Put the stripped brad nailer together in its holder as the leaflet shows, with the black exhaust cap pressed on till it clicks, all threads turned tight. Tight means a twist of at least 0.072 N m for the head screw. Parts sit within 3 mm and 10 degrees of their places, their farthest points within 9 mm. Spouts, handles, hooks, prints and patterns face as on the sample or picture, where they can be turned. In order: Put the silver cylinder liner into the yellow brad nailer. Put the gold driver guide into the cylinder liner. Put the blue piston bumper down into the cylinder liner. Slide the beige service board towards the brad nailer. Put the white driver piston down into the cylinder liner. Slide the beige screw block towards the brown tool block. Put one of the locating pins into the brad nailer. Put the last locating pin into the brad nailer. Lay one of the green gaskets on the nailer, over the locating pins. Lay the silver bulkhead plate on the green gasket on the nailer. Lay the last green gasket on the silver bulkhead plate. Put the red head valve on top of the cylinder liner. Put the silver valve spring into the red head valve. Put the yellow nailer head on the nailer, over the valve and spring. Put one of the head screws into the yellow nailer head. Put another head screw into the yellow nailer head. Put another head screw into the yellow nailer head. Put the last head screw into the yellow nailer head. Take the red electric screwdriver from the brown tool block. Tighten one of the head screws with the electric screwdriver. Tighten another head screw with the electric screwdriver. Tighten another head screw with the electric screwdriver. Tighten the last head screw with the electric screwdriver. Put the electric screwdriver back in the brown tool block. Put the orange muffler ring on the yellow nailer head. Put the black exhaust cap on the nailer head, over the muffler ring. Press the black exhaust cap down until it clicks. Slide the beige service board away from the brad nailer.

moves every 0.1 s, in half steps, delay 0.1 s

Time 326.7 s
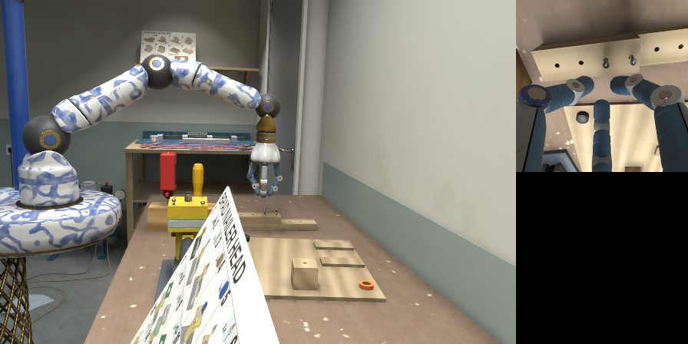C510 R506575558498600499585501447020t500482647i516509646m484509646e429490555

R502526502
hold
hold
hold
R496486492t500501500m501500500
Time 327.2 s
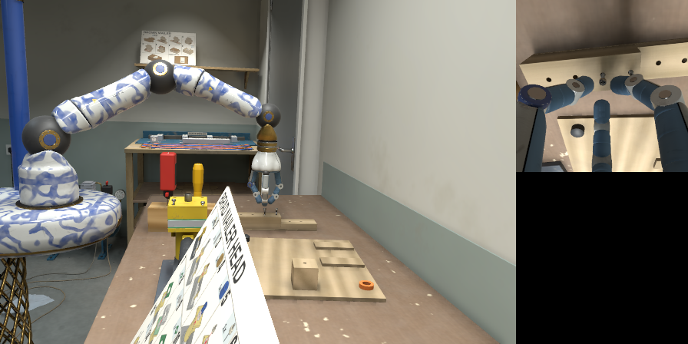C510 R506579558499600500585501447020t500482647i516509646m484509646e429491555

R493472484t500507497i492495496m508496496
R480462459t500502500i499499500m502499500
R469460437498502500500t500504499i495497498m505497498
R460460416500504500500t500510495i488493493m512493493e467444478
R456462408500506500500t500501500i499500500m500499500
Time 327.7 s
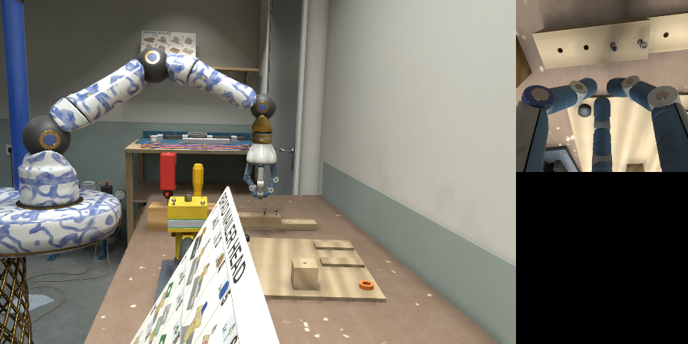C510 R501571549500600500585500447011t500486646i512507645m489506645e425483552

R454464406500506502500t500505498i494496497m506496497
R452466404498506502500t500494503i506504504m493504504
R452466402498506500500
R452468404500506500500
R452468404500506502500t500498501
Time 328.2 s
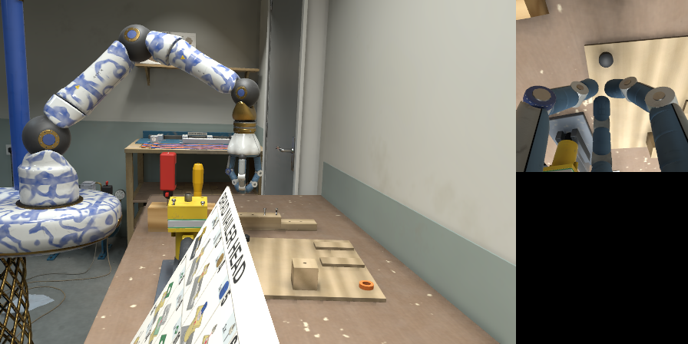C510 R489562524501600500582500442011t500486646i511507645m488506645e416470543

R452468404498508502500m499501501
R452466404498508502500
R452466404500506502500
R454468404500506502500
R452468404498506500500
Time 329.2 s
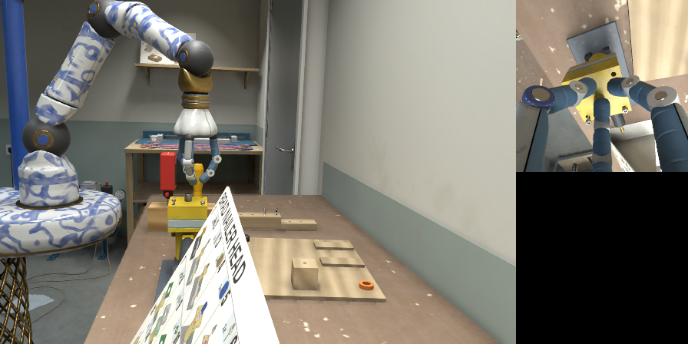C510 R463545472500600501575500433014t500485646i513507646m487508647e404457522

R460500416498504500500
R472516445
R485526473
R496520492
R500508498
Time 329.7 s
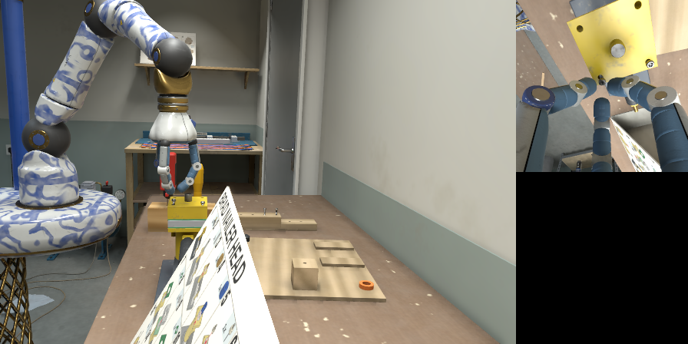C510 R457548460500600500573500432014t500485646i513508646m487508647e405458517

hold
hold
hold
R500510500
R498522502
R498524502
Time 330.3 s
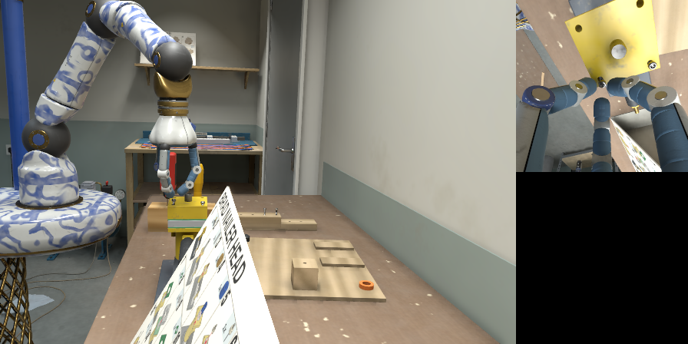C510 R457550460500600500573500432014t500485646i513508646m487508647e406459517

R500518502
R500510500
hold
hold
R500500500
Rt500502500i499499501m503499500
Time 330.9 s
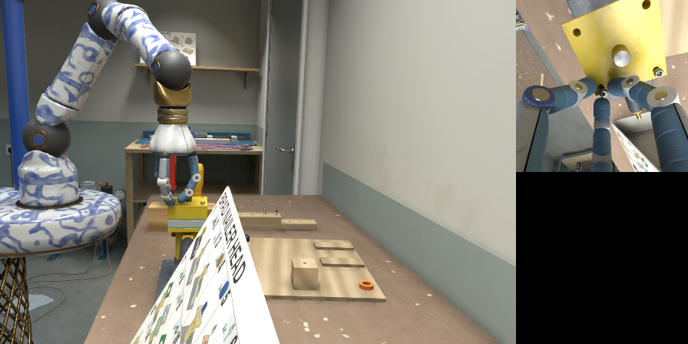C510 R456554460500600500573500432014t500485646i513508646m487508647e407459517

Rt500504500i497498501m504498500
Rt500502500i498499500m502499500
Rt500504498i495497497m505497497
Rt500502500i498499500m502499500
R496500500t500502499i496498498m504498498
R492500500t500504498i493496497m506496497
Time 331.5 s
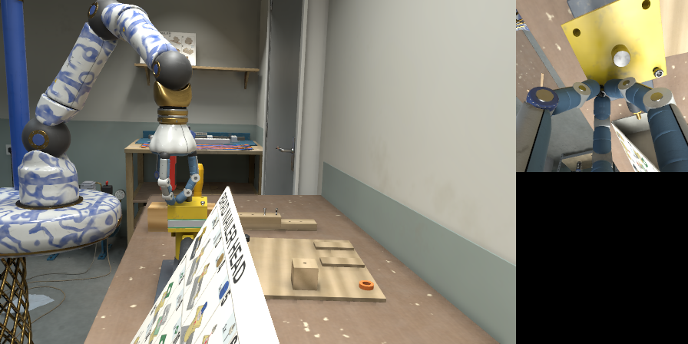C510 R456554460500600500573500432007t500489646i510506646m490506646e408459517

R494500498m507496496
R500498496t500505498
R504498496
R506500498
R506500502
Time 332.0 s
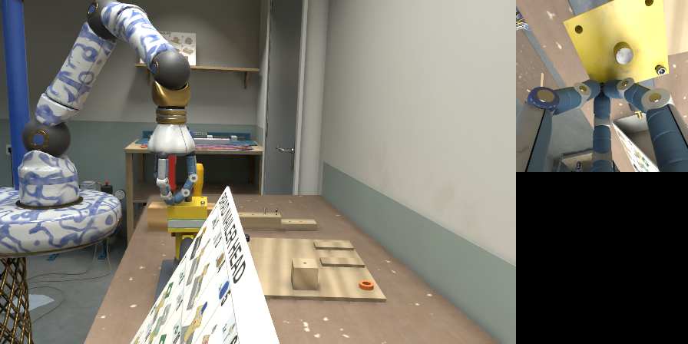C510 R456554459500600500573500432005t500489646i509505646m491505646e407459516

R504500504
R500500506
R498500506
R496498504
R494498502
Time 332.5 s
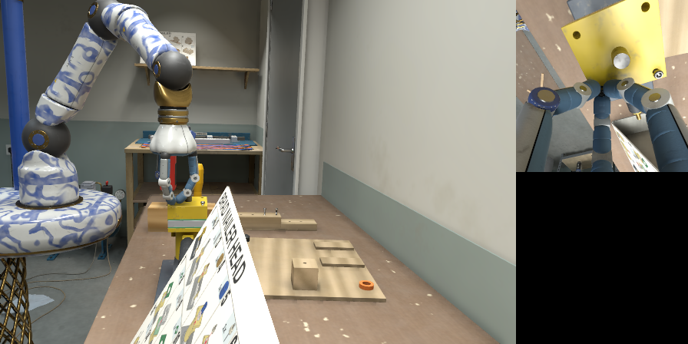C510 R456554460500600500573500432005t500489646i509505646m491505646e407459517

R494500498
R498500496
hold
R504500498
hold
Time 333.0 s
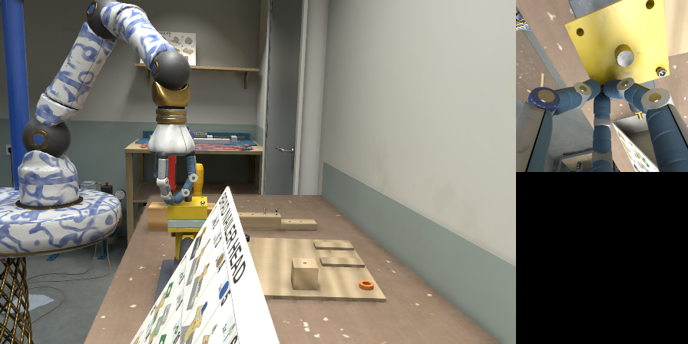C510 R456554460500600500573500432005t500489646i509505646m491505646e407459517

hold
hold
Rt500503498i496497497m504498498
Rt500501499i499499499m501499499
Rt500499500i501500500m499500500
Rt500499500i501501500m499501500
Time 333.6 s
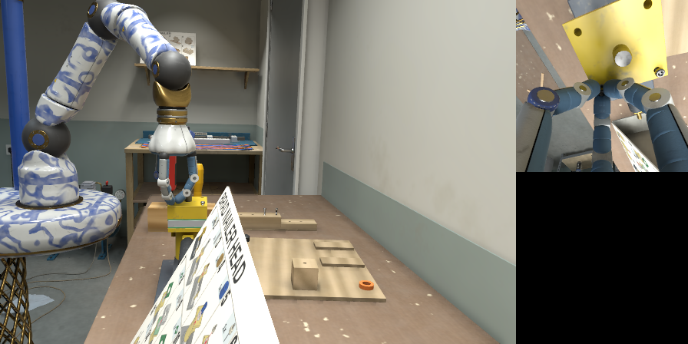C510 R456554460500600500573500432006t500489646i509505646m491505646e407459517

Rt500498500i502501500m498501500
Rt500498500i502501500m498501500
Rt500495500i505503500m495503500
hold
Rt500496500
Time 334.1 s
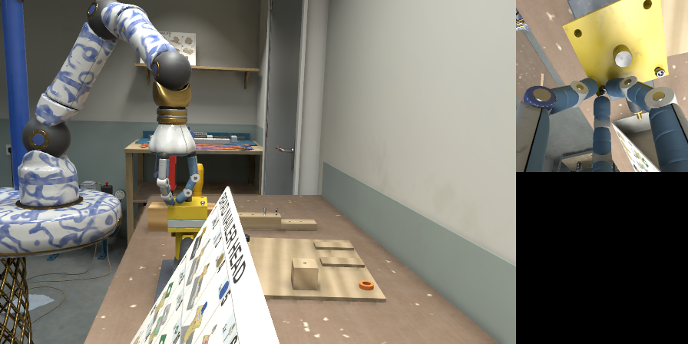C510 R456554460500600500573500432012t500486646i512507646m488507646e407459517

Rm498501501
R500496500
R500482500
R502466506
R515458529
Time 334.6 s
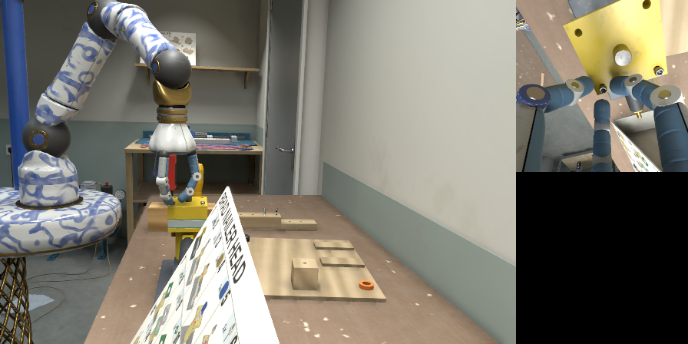C510 R456552460500600500573500432020t500482646i515509646m484509647e407459517

R529460557500498500500
R544480584500496500500
R550500598502496500500
R551514602502496500500e510508541
R551520604500494500500
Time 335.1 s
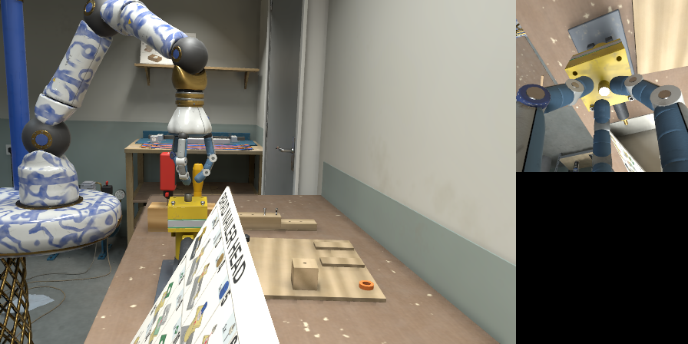C510 R464546475500600500575500434020t500482646i515509646m484509647e403457523

R551522602500494500500
R551524602500494500500
R551526602502494500500
R551524602502492500500
R551524604502492500500
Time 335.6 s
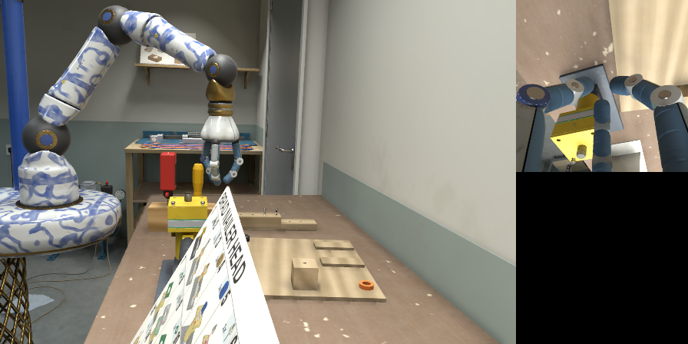C510 R478552502499600499578500437020t500482646i515509646m484509647e408461533

R551524602500494498500
R551524602500494498500
R551524602502494500500
R551526600502494500500e534546544
R549528600500494498500
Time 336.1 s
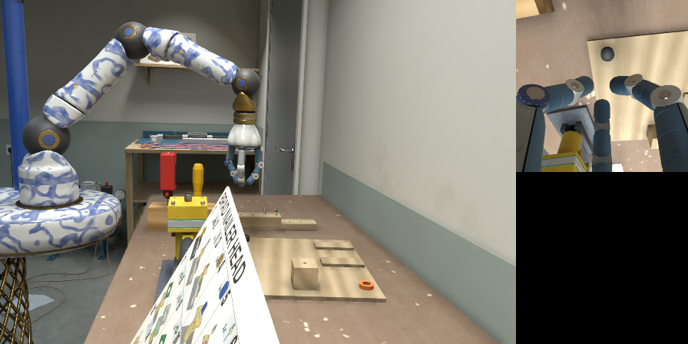C510 R492558531499600500582501443020t500482646i515509646m484509647e418472546

R549536602500494498500
R548544596502494498500
R541558578502494498500
R531566561
R518562539
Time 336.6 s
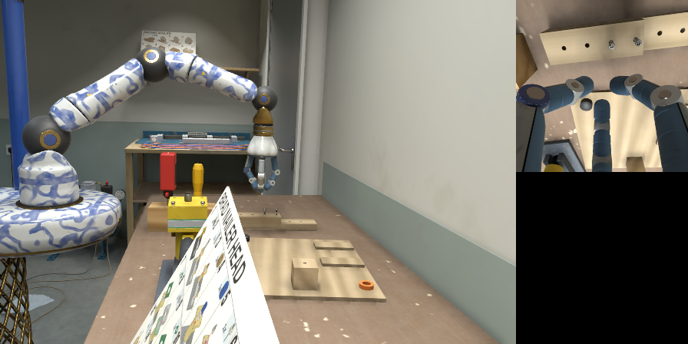C510 R504570555499600499585501447020t500482646i515509646m484509647e427487554

R509548516
R502526502500498500500
R500508498500498500500
hold
hold
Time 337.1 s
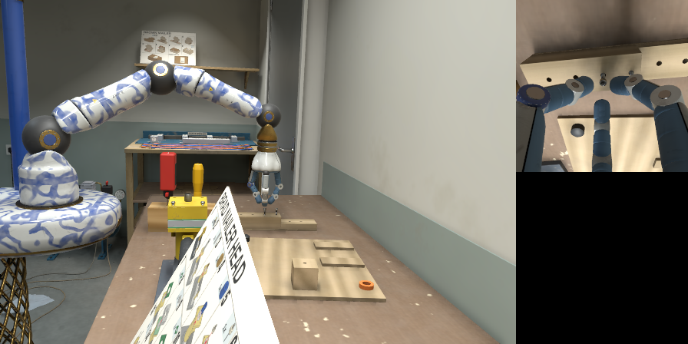C510 R506579558499600499585501448020t500482646i515509646m484509647e429491556

R500514498
R502530498500500498500
R502536500
R500530500
R498518500
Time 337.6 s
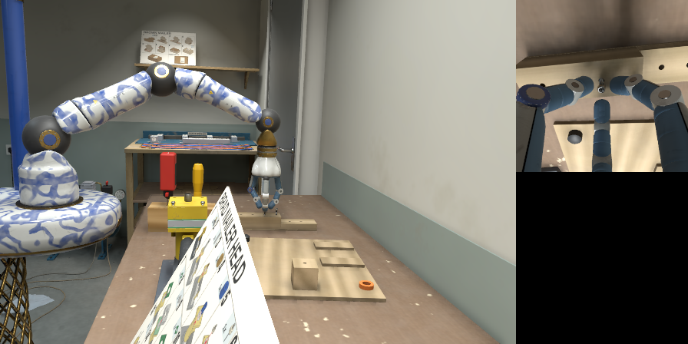C510 R506583558500600499585500448020t500482646i515509646m484509647e430493556

hold
hold
hold
R500500500t500504501i497498501m505497500
R500502500
Rt500505500i496498500
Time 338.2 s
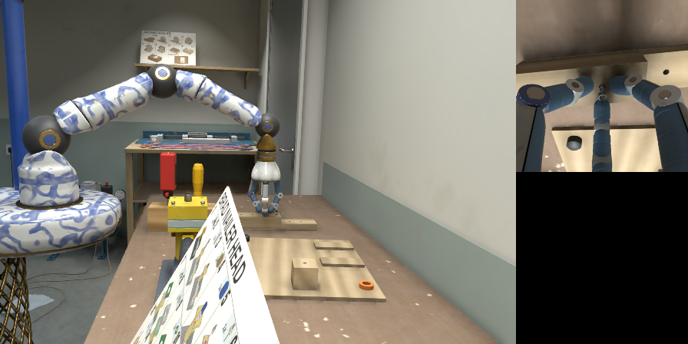C510 R506586558500600500585500448019t500482646i515509646m485509647e430494556

Rt500506500i495497500m504498500
Rt500504499i495497498m504497498
Rt500502500i498499500m502499500
Rt500502499i497498498m504498498
R500498500t500501500i499500500m501500500
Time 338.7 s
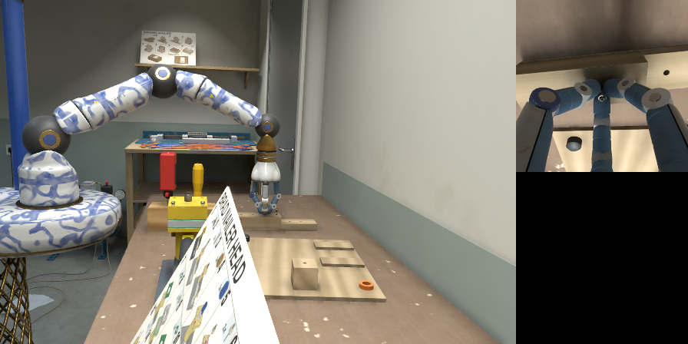C510 R506586558500600500585500448005t500489646i509505646m491505646e430494556

R500488500t500504499i495497498m504498498
R500478500t500503498i496498498
R500464500t500503498m504498498
R500456500t500502499i498499499m503498499
R498460498
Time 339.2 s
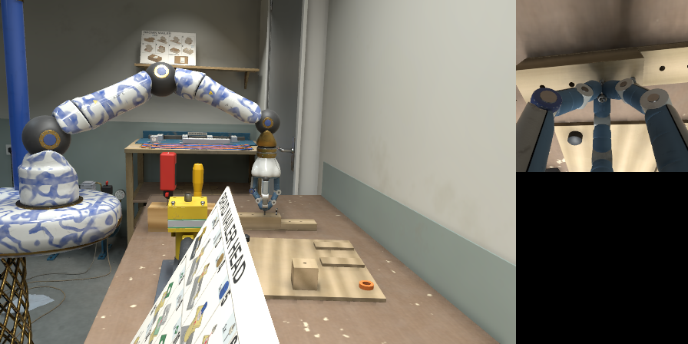C510 R506582558500600500585500448001t500491646i507504646m493504646e430492556

R498466498i497498498m503498498
R498468498
R496462490i498499499m502499499
R486456463t500501500e482468489
R471452435t500502499e473452481
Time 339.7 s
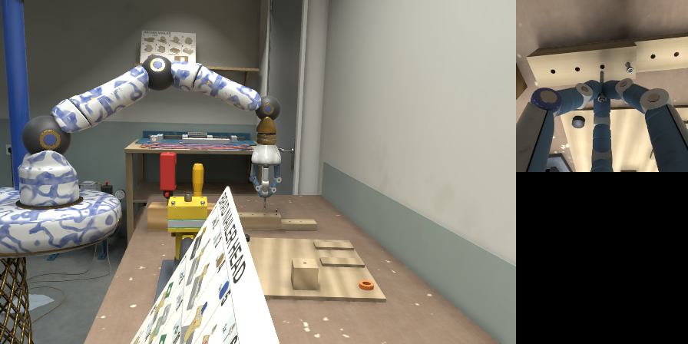C510 R505571557500600500585500448001t500491646i508504646m493504646e426486554

R462454416m502499499e467444470
R458456406t500501499i499499500m501499499e468444464
R456460400e470448463
R457462398
R455464398t500501500
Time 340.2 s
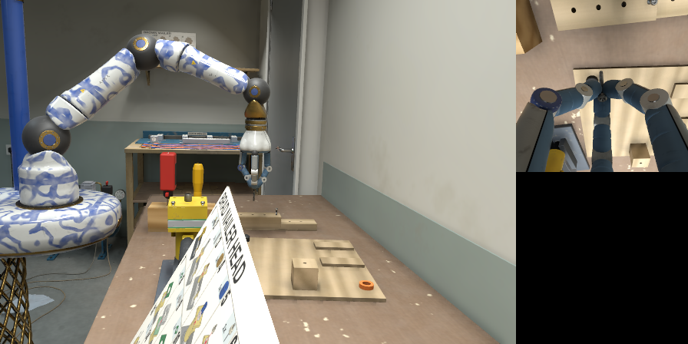C510 R496561537501600500585500448002t500491646i508505646m493504646e419474547

R456464400500500502500i498499499m502499499
R457462400t500502499
R457462400t500502499
R456464400t500501499i499500499m501500499
R457464400m501500500
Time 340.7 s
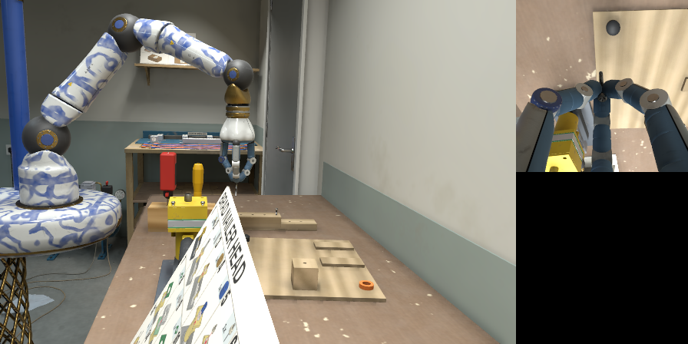C510 R484550508500600501585500448002t500491646i508505646m493504646e410462533

R456466402
R456466402t500502500i497498499m503498499
R456472402t500503499i496497498m504497498
R460482412e493494474
R473498439t500502499i497498498m503498498e501500484
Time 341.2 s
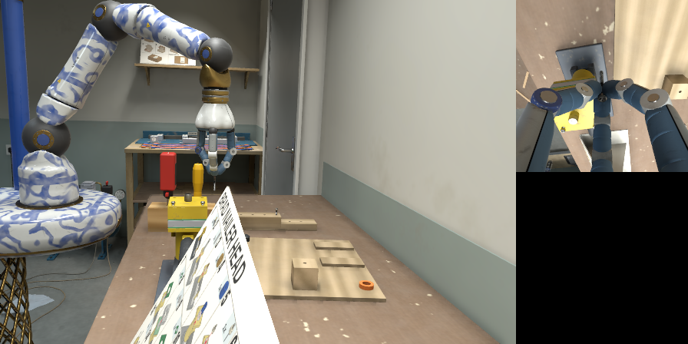C510 R473543485500600501585500448001t500491646i508504646m493504646e406459525

R486510465t500501499i498499499m502499499e506504492
R495512484t500501500i499500500m501500500
hold
Rt500501500
Ri499499499m500499499
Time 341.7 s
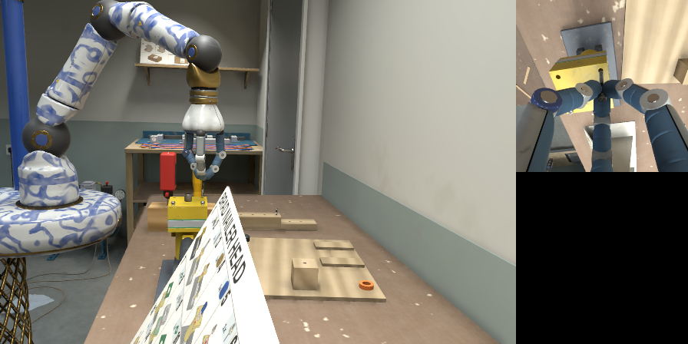C510 R469544476500600500585500448002t500491647i508505646m493505646e407459522

Rt500500499i500499499
hold
R498500502498500498500m501500500
R496500506494500496500t500502499i498499499m502499499
R496500506492500496500t500503499i496498498m504498498
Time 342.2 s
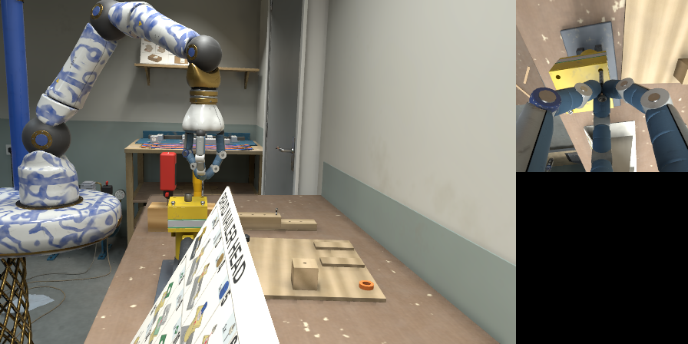C510 R469544476500600500585500448003t500490646i508504646m492504646e406459523

R498502502
R500504498m504498498
R500504498
R500506500
R500508500
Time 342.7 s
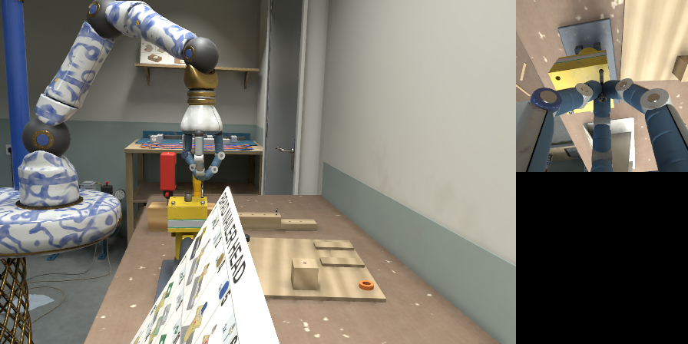C510 R469545477502600496585496448001t500491646i508504646m493504646e404458524

R500506500
hold
R500500500
Rm503499499
hold
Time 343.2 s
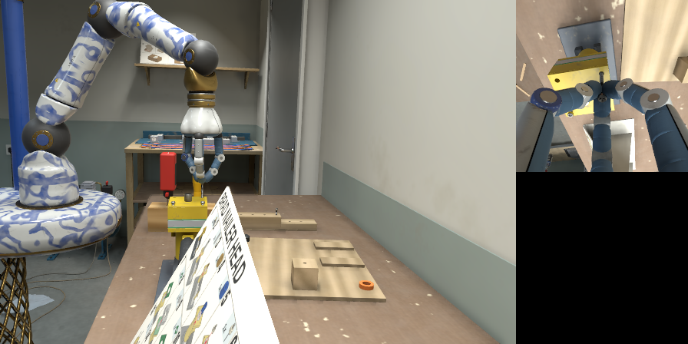C510 R469546477502600496585496448001t500491646i508504646m493504646e404458524

R500506500
R500516500498500500500i497499499
R500524500496500500500i498499499m502498498
R500528500t500501500m502498499
R500526500m501499499
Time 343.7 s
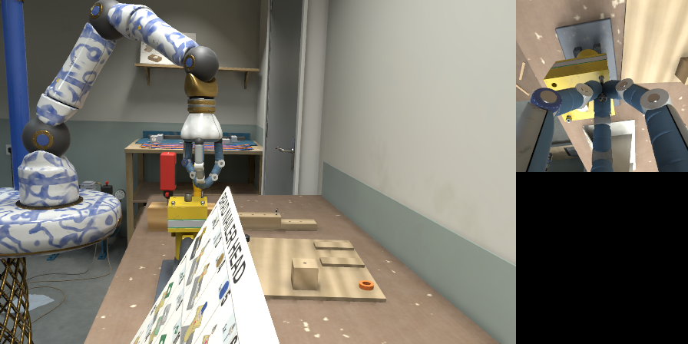C510 R469550477502600495585495448001t500491646i508505646m493504646e405458524

R500524498
R500516500i499499499
R500508500t500501500i500499500
Rm501500500
hold
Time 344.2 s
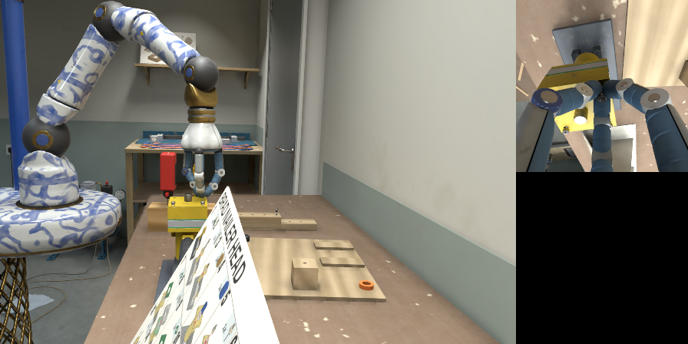C510 R469554477502600495585495448002t500491646i508505646m493504646e407460524

Rt500500499i499500500
Rt500500499m500499500
Rt500501500i500500499
Rt500499501i501500500m499500500
Rt500498501i502501500m499501500
